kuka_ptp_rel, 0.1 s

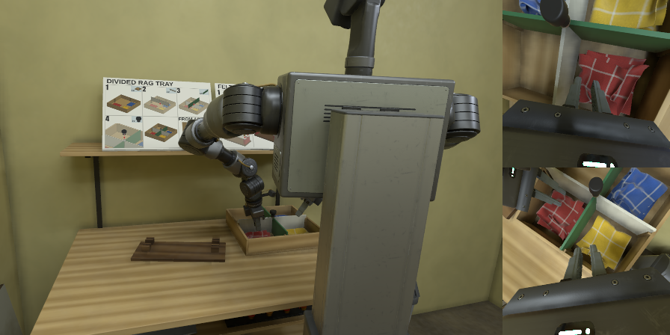R joints 68 17 -92 91 -51 -24 90, 536 4 145, 24 42 -88, 87 -50 0, 16. L joints 72 28 -112 87 -38 -26 64, 572 172 69, 34 -17 -92, -92 -24 -30, 20. Torso joints 868. Base. Camera -735 283 614, 97 -6 -22, -5 -100 4

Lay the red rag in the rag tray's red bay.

R: PTP_REL {A1 -0.02, A2 -0.01, A3 -0.01, A4 -0.10, A5 0.04, A6 0.06, A7 -0.07}
L: PTP_REL {A1 0.98, A2 0.75, A3 0.68, A4 4.90, A5 -2.89, A6 -2.39, A7 3.61}
